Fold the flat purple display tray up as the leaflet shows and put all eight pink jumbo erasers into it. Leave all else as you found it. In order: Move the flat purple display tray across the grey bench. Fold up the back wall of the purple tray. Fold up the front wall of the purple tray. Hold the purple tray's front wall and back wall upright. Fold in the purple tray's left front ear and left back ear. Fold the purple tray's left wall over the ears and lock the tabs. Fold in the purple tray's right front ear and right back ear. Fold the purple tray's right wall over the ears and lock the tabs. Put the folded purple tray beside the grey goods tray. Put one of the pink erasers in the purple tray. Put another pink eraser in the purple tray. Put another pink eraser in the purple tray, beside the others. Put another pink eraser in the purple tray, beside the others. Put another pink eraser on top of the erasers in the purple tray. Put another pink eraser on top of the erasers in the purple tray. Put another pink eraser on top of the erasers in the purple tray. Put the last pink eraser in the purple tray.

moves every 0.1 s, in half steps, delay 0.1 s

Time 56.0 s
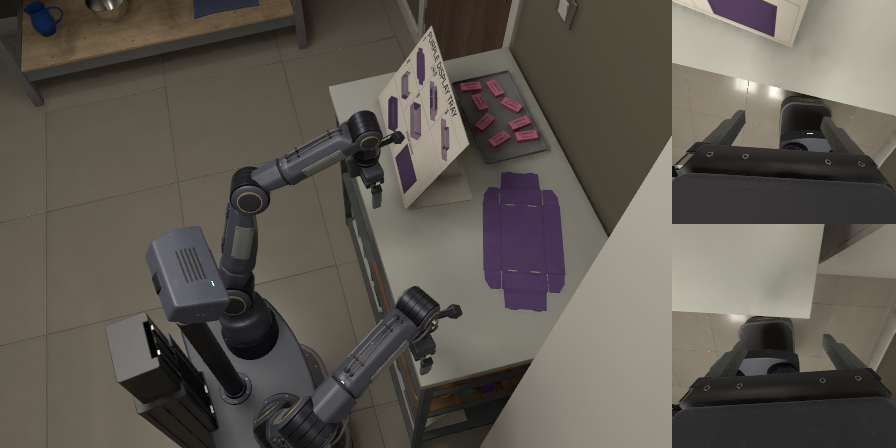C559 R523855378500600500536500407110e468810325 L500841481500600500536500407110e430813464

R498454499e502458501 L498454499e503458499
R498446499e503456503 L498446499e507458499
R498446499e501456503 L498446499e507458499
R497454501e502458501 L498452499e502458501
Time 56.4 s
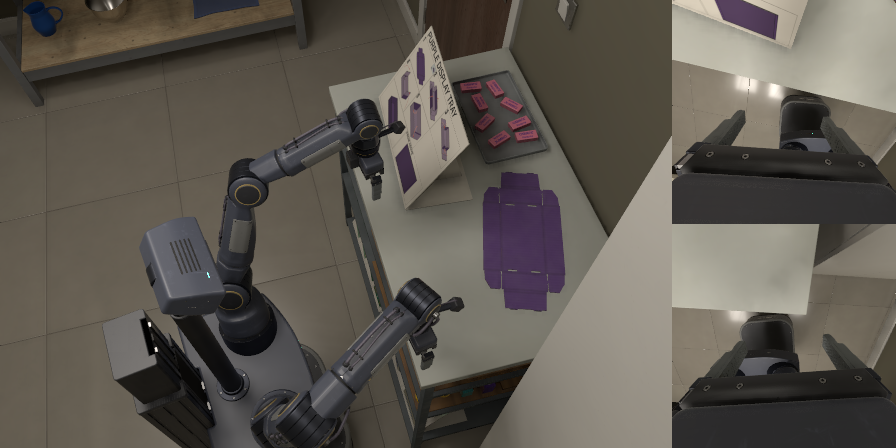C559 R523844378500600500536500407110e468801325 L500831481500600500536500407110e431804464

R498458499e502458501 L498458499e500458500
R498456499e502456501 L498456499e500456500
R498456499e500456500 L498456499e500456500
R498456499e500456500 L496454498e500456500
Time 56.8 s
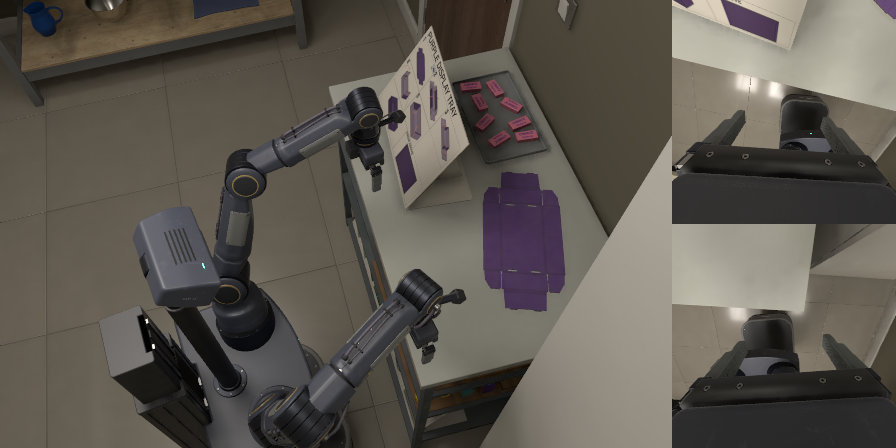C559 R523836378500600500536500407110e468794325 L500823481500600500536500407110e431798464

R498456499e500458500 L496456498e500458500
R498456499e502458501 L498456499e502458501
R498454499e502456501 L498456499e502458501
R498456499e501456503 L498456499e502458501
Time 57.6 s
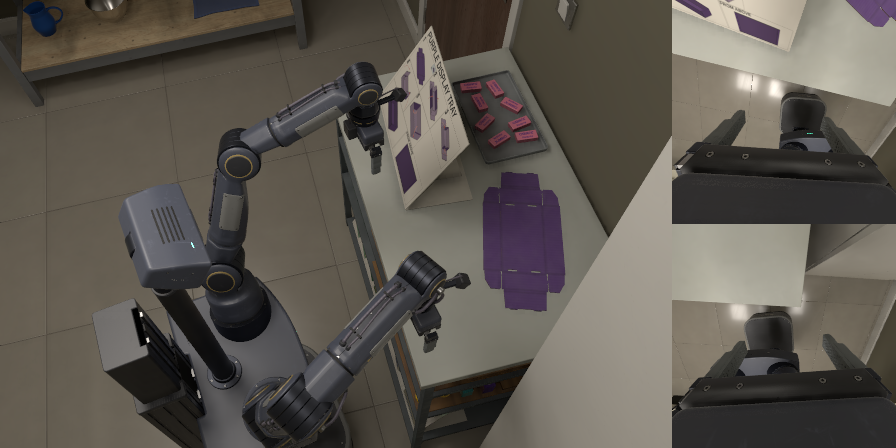C559 R523817378500600500536500407110e468773325 L500803481500600500536500407110e431777464

R498476499e498464499 L498476499e495464502
L498486499e497480501
hold
R498496499
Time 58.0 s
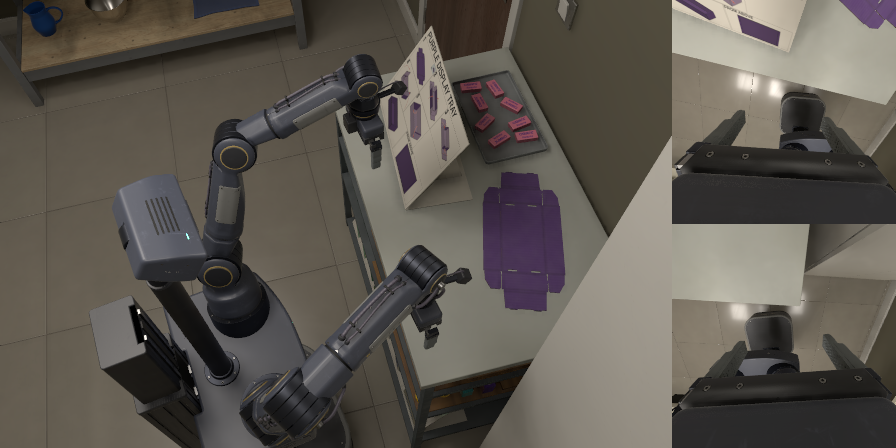C559 R523814378500600500536500407110e467768325 L500800481500600500536500407110e430772464

hold
hold
hold
B507501495
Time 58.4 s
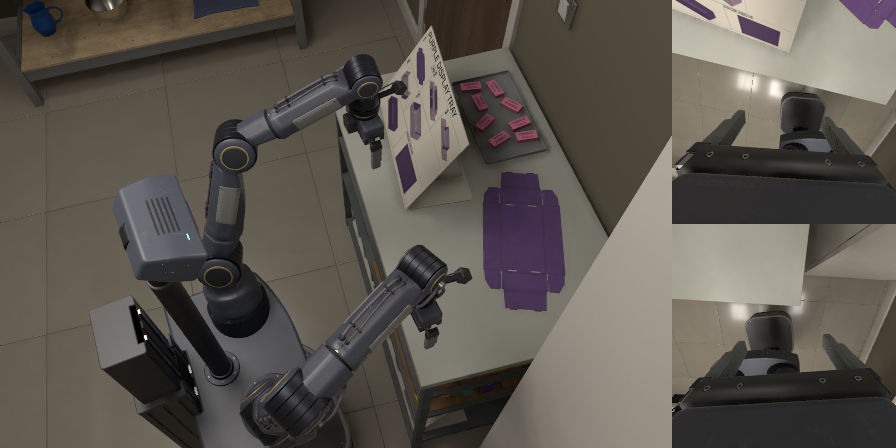C559 R523814378500600500536500407110e467768325 L500800481500600500536500407110e430772464

B521502484
B537504472
B547505465
B551505463
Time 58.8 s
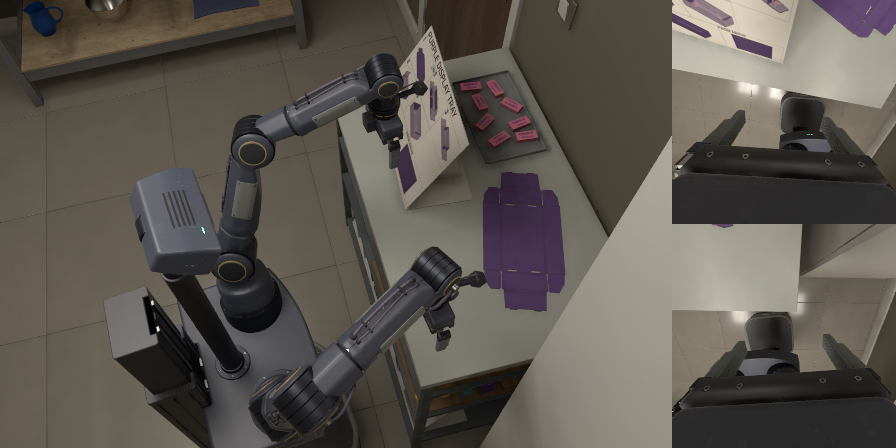C559 R535814377500600500530500405110e475768327 L519800481500600500530500404110e448772469

B546504466
B534503475
B517502487
hold
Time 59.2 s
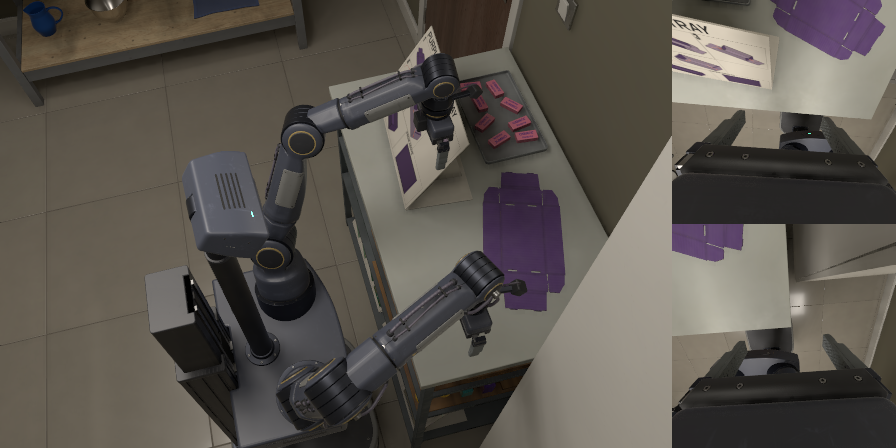C559 R548814374499600500522500403110e484768329 L540800479499600500522500403110e467772472

hold
hold
hold
hold
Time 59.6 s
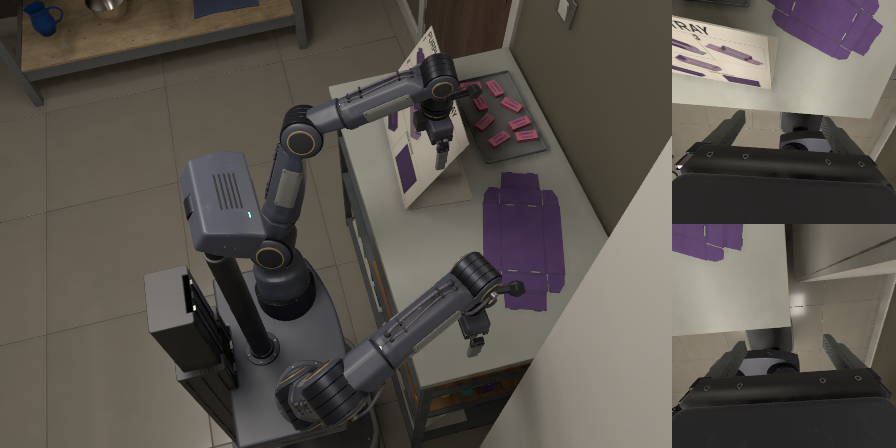C559 R547814374500600500522500403110e484768329 L539800479500600500522500403110e467772472

hold
hold
R513514512500488500500
R532528526500476500500
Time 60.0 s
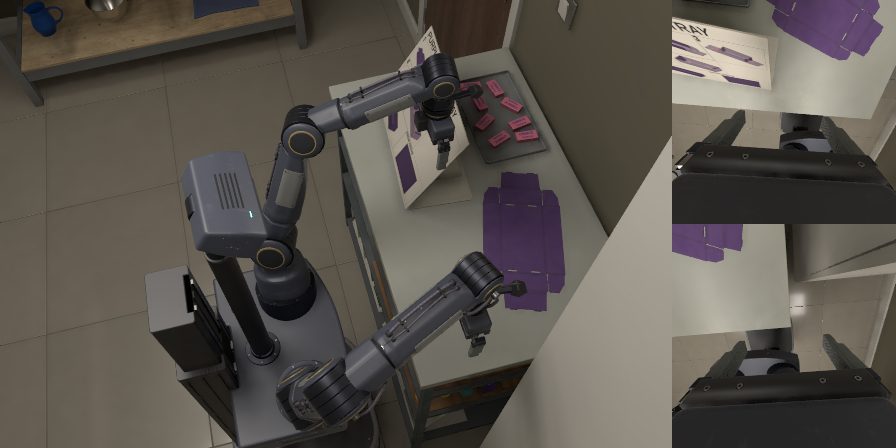C559 R548815375500600500526500403110e485768330 L539800479500600500522500403110e467772472

R546540536500470500500 L500500500
R551544540500464500500
R553546540501462498500
R553546540501462498500
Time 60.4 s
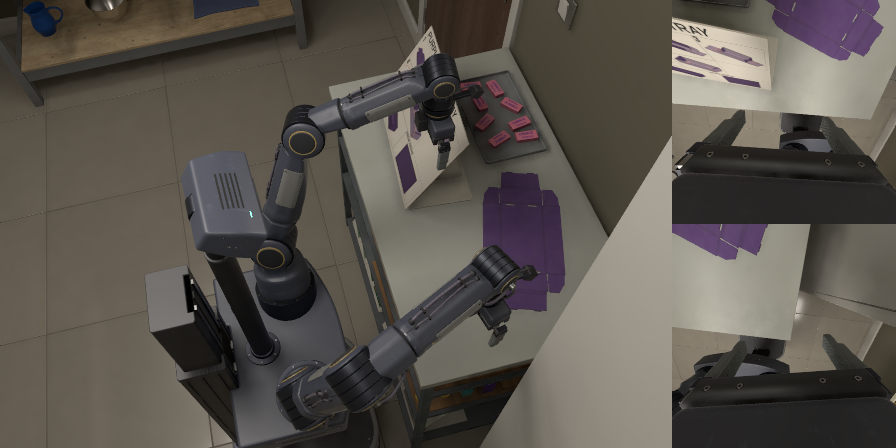C559 R559824383500600500549500413110e496771337 L539800479500600500522500403110e467772472

R552546542501462498500
R552548542500462500500
R551546540500464500500
R552548542501462498500
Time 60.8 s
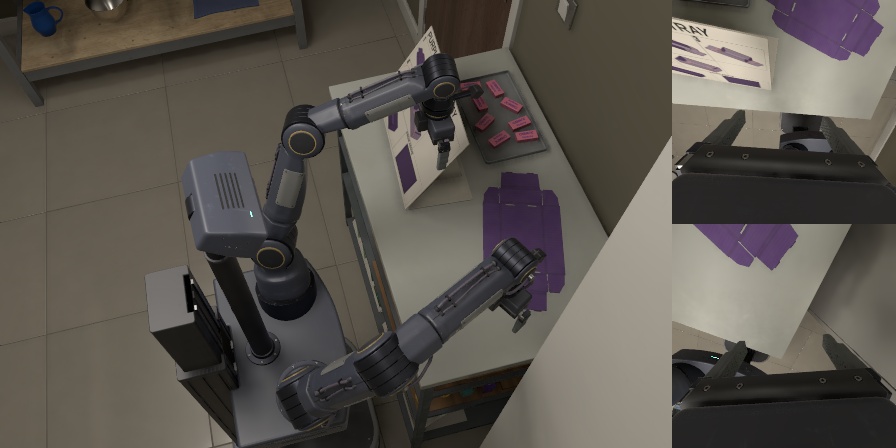C559 R571834392499600499571500430110e509777345 L539800479500600500522500403110e467772472

R552546542501462498500
R554546543501462498500
R553546540501464498500
R553546540501464498500
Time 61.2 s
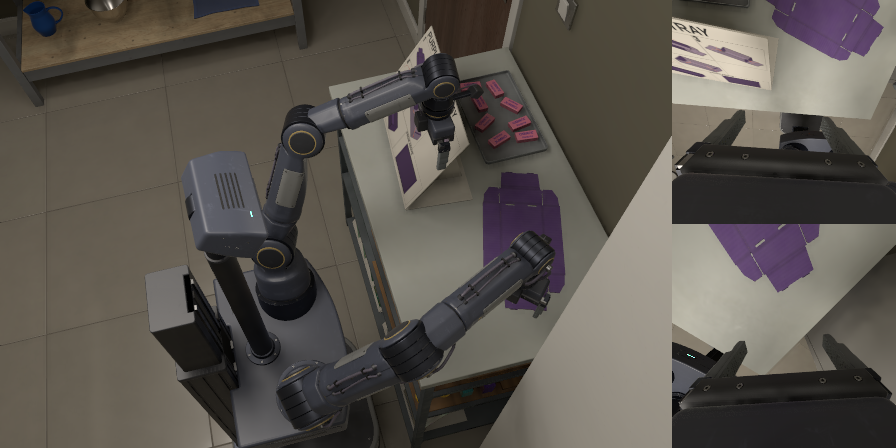C559 R582844401500600500588500452110e520785353 L539800479500600500522500403110e467772472

R552546542500462500500
R551548540500462500500
R550556542501464498500
R548568541502468499500
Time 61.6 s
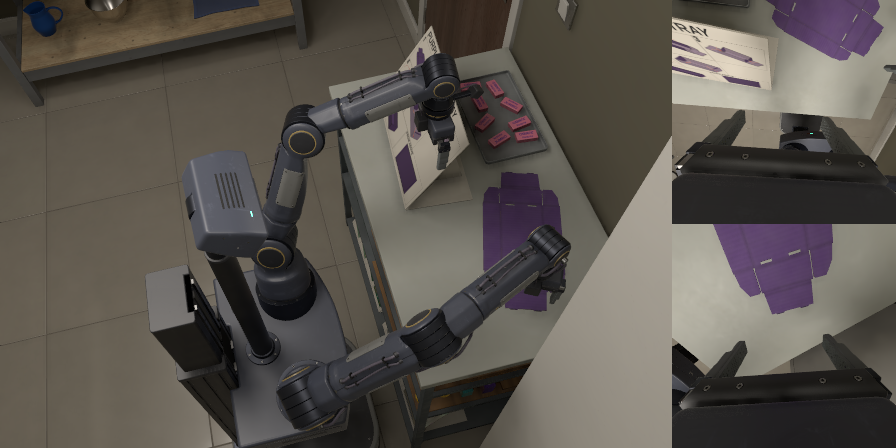C559 R594856410500600499598500479110e530799365 L539800479500600500522500403110e467772472

R532582532501478498500
R516592523501488498500
R505570512
R500546506
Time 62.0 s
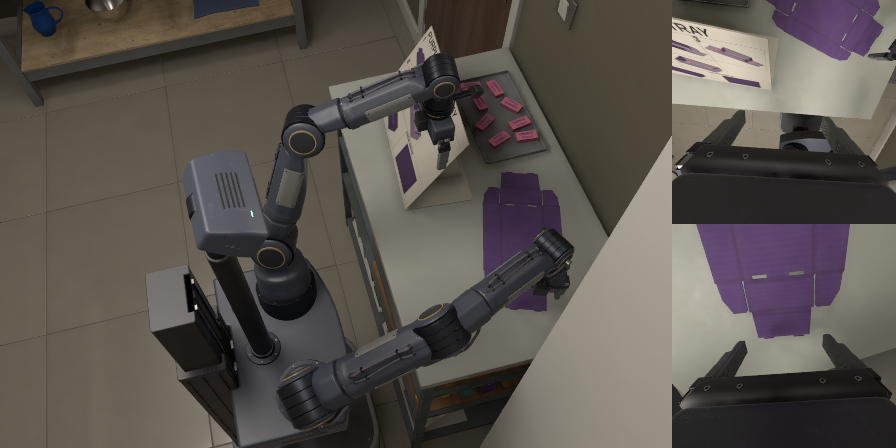C559 R599873416500600500599500490110e535809370 L539800479500600500522500403110e467772472

R499522502
R498510499
hold
hold
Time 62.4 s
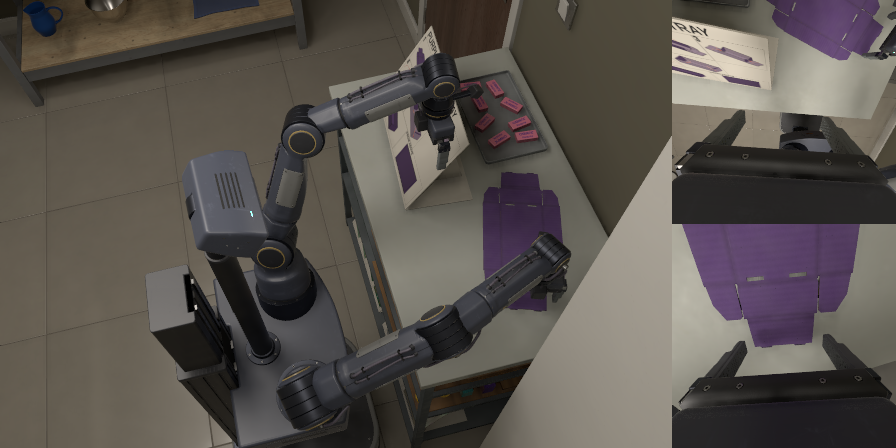C559 R599876416500600500599500489110e536810370 L539800479500600500522500403110e467772472

hold
hold
R496498499
R494496498
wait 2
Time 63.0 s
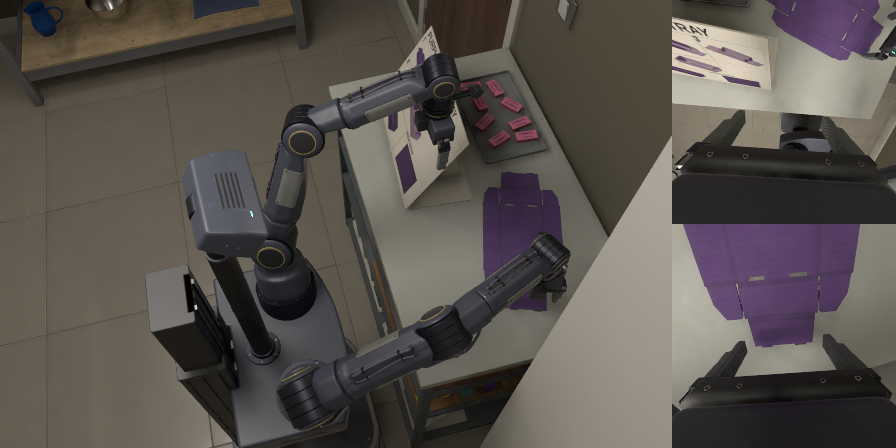C559 R599876416500600500599500489110e536809369 L539800479500600500522500403110e467772472

hold
R496518499
R494536498
R495540496
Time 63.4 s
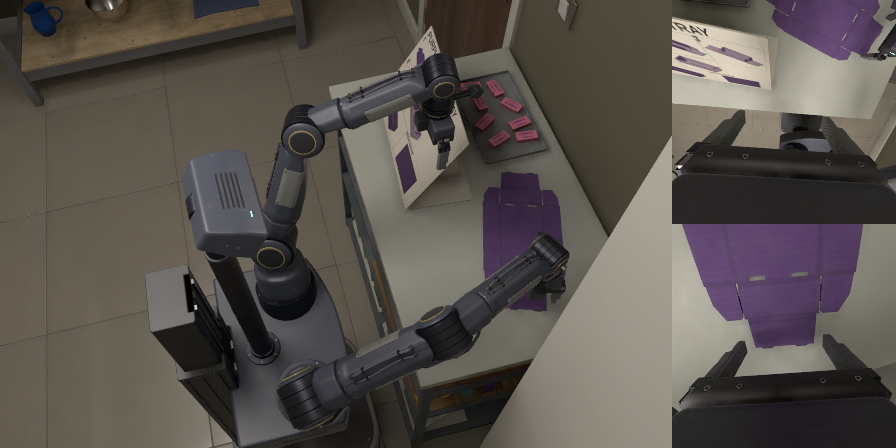C559 R598880416500600500599500489110e536810369 L539800479500600500522500403110e467772472

R497528497
R498520499
R498514499
R499506498
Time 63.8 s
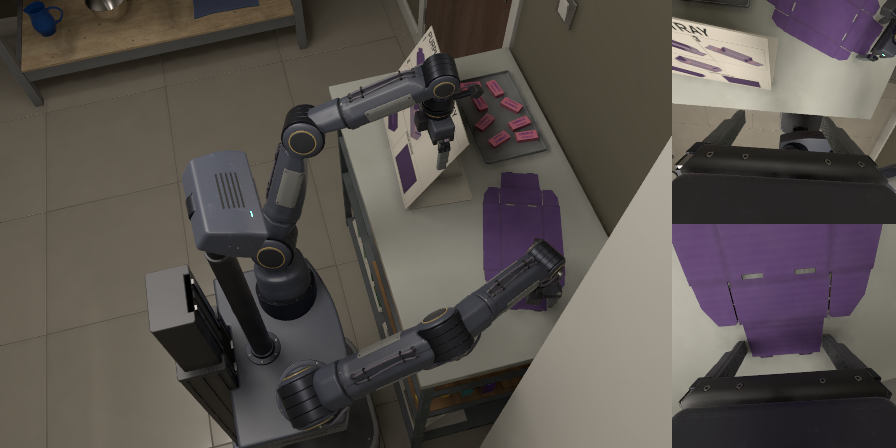C559 R598884416500600500599500489110e537811369 L539800479500600500522500403110e467772472

hold
R499504498500500500500
hold
hold
R499502498
R499500498500500500475
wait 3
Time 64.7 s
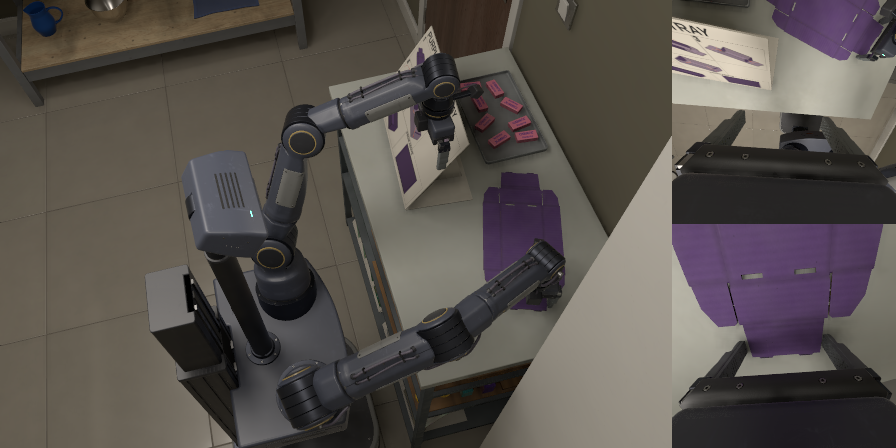C559 R598884416500600500599500489104e537811369 L539800479500600500522500403110e467772472

R497498497 L497500497500502500460
R491494489500502500500 L498512487500512500460
R483490480500504500500 L498524477500524500460
R478486475500504500500 L498532470498532499500
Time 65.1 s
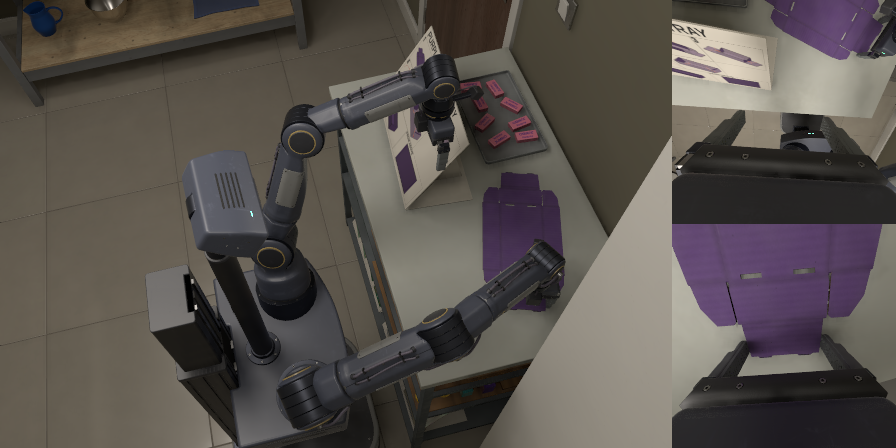C559 R597884415500600500599500488103e536809367 L539802478499600500517500401103e466771472

R476488468500504500500 L499534468498536501460
R475492457500500500500 L499536468498538501469
R473496448 L501538467498538501500
R473496444500496500500 L499538466498536499500
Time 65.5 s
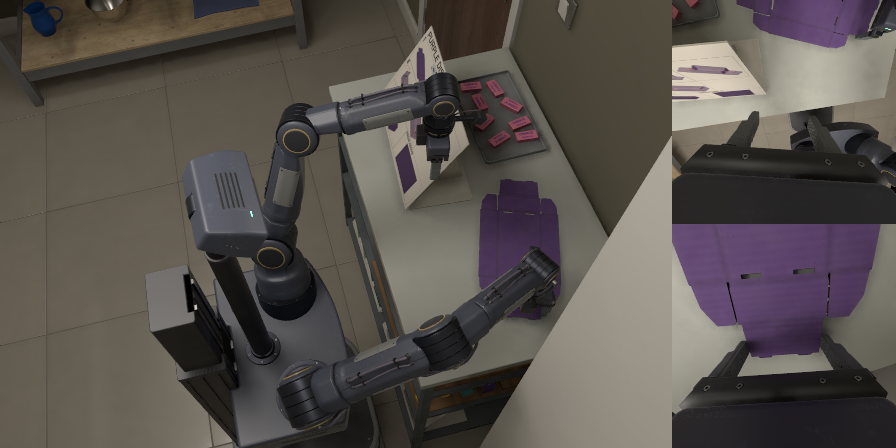C559 R592882407500600500599500487103e533801358 L539810471498600499490498401063e464771473

R473496442500494500500 L499538466500536500500
R473498442500494500500 L499536466500538500500
R473500444499494502500e485480450 L499536466498538501500
R466498451499494502500 L499536468498536501500
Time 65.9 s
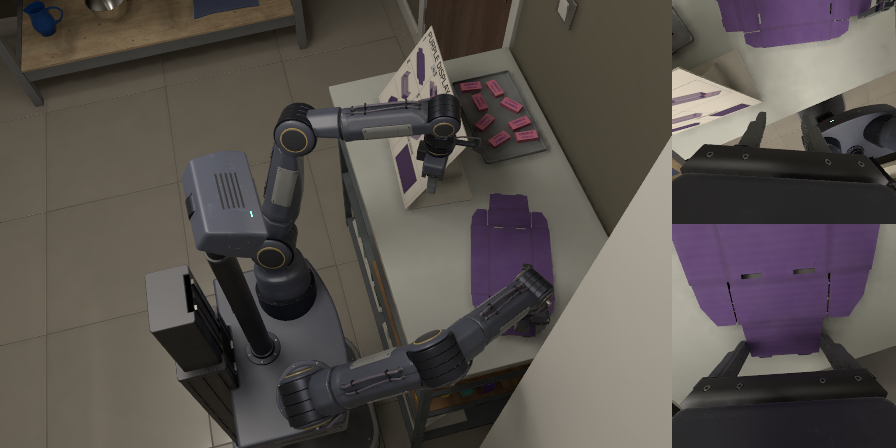C559 R587882396500600500600500491103e529795348 L540818464497600498463498407050e464771473

R458498459500494500500 L501536469498536499500
R449498467500494500500 L499536468498536499500
R446498470500494500500 L499538468498536501500
R444498477500490500500 L499538468498538501500
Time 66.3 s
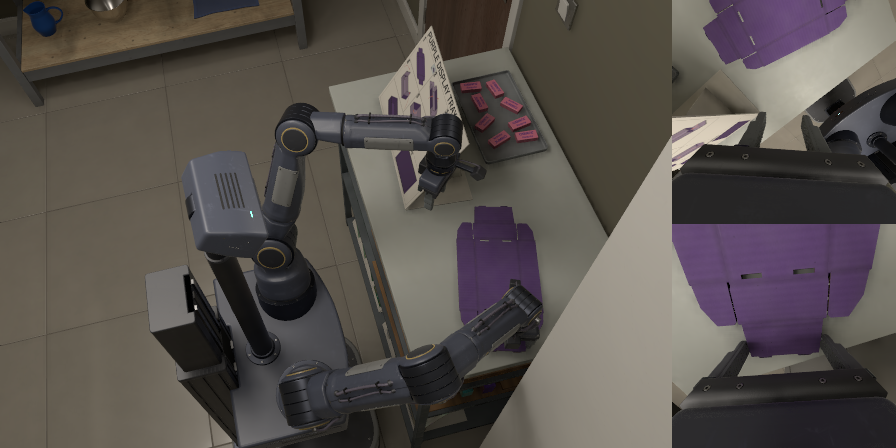C559 R578882387500600500600500495103e523789340 L540826458496600498440496420050e465771473

R441498487500486500500 L499538468498538499500
R438498490499482502500 L499538468498538499500
R439498488499482502500 L499536468498536499500
R444498486500480500500 L501536469499536502500
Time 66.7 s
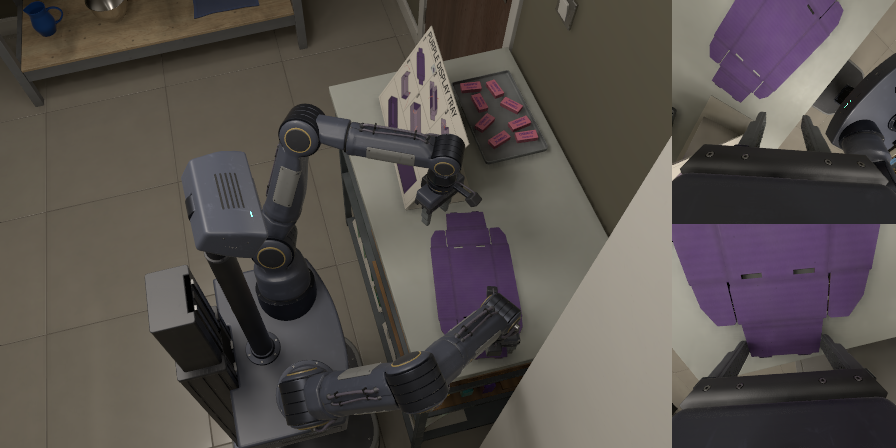C559 R565882384500600500600500506103e516783336 L540835451495600498420495441050e468772473

R449498483502480501500 L499536468499536502500
R457502483502484501500 L499538466498538499500
R468504487500488500500 L498536470498536499500
R477508487500490500500 L498528477498528499500
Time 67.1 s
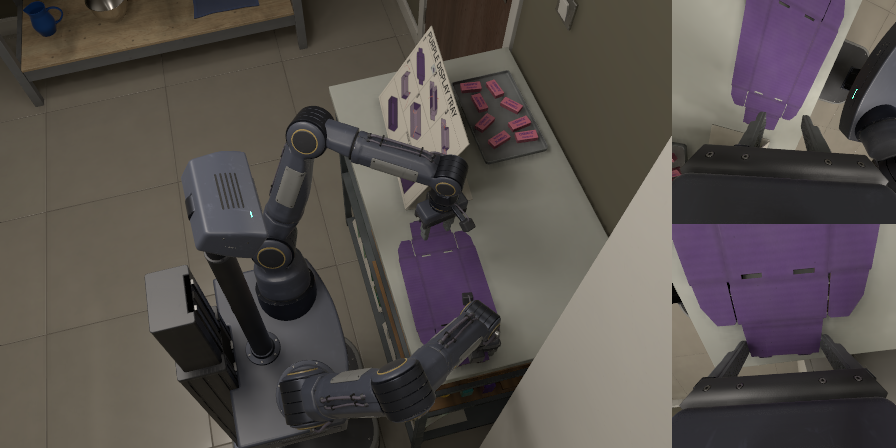C559 R556883381500600500598500519103e511780332 L541843444494600498407494464050e472774472

R483508487500492500500 L499520483498520499500
R490504491 L499510489500512500500
L499504496
R498500499
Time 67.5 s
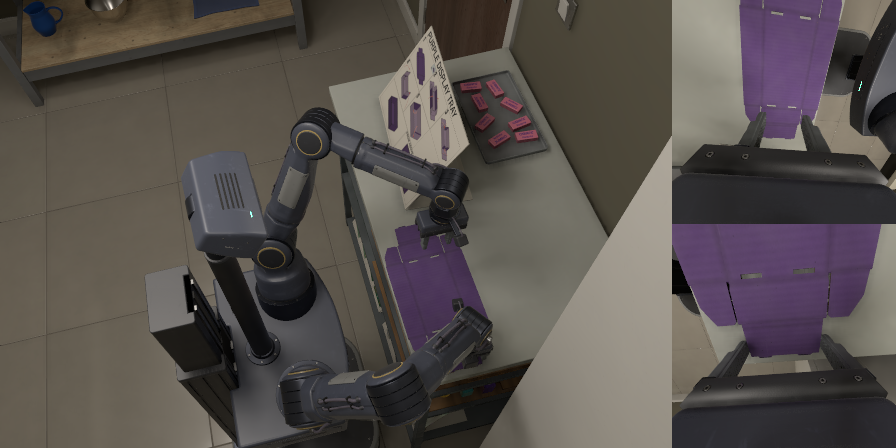C559 R553884379500600500597500523103e510780331 L541847441493600499403493477050e474774472

hold
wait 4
R498498501 L496498501
hold
R498500501
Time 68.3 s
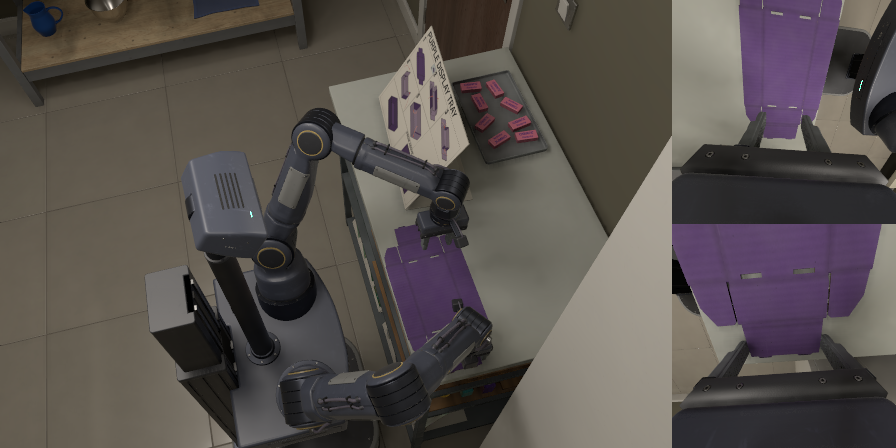C559 R553884379500600500597500523103e510780331 L541847441493600499403493477050e473774472

L498498499
hold
R498496499501500498500 L501498496
R496490499501500488500 L512496481499500504500
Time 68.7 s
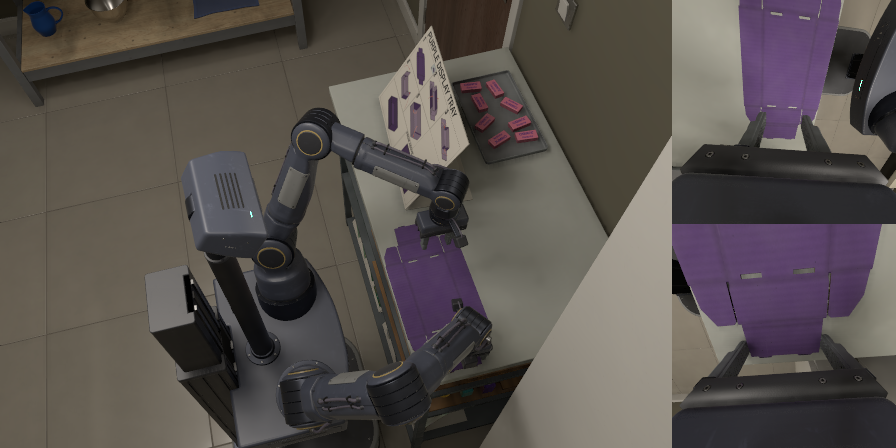C559 R553884379500600500597500523103e510780331 L541847441493600499403493477050e474774472

R492480498504500478500 L528492462497500510500
R488474497506500471500 L544488442496502513500
R488472497508500467500 L553486434496502513500
R488470499508498465500 L543488444497500512500
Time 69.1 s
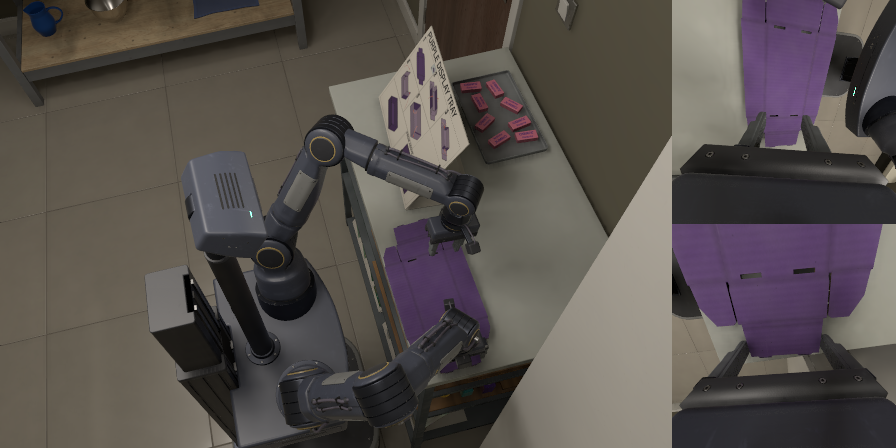C559 R551880378517599504596483523103e499774329 L548845432486599497404485478050e488780465

R488470499508498465500 L527492466498500508500
R486468498508500465500 L513496483
R486468498508500465500
R486468498508500467500
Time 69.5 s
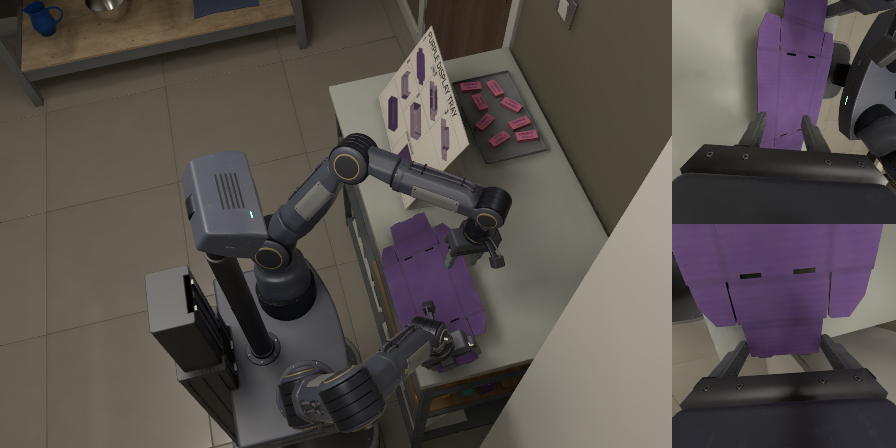C559 R549874378542590510588457521103e485769326 L554844425481598496404480478050e494784461

R486470498508500467500
R488474499506500473500
R492480498506500481500 L496502501
R496488501503500488500 L494514500
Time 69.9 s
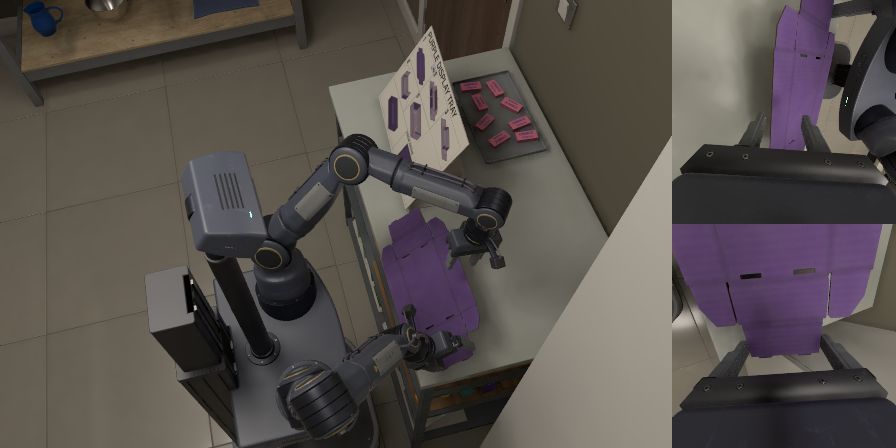C559 R547868377560579514577439519103e477768323 L554844425481598496404481478050e494783461

L492528500
L492540500
L490542499
L490536497
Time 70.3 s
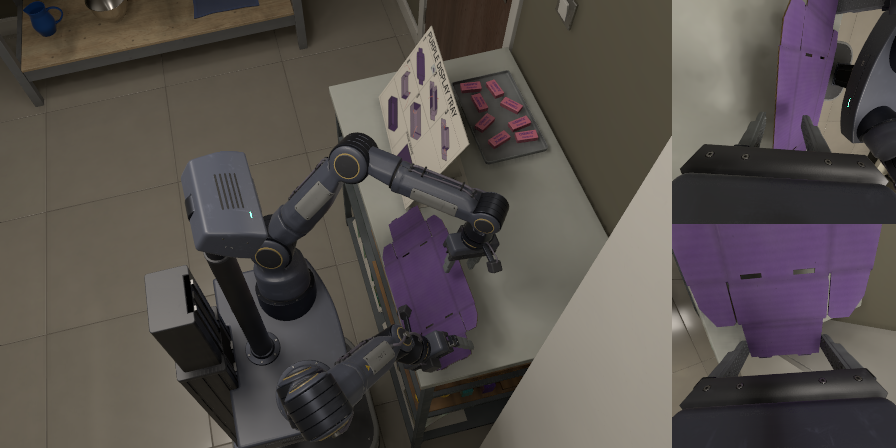C559 R547868377562577515575436518103e476768323 L552849425481598496404480478050e494784462

R498498499 L492526498500500500482
L490512499
L486502498500498500464
L484496497
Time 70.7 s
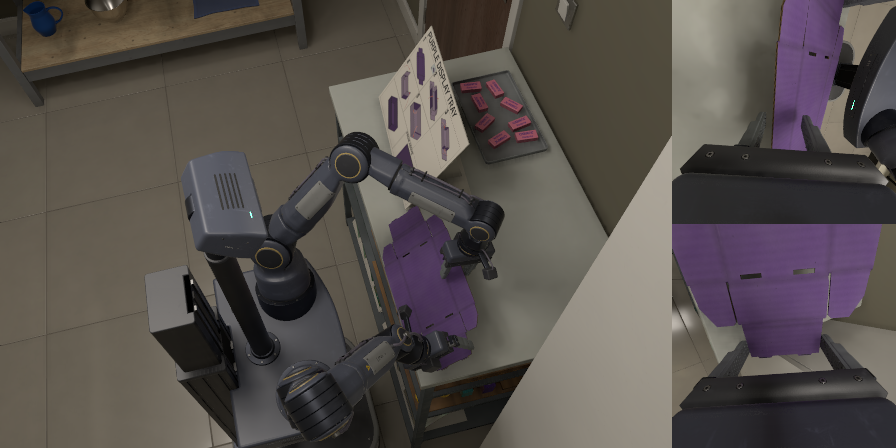C559 R547868377562577515575436518103e476768323 L551855424481598496404480478050e493783463

L484494497498500499460
L485496496500502500468
L485498496500502500500
hold
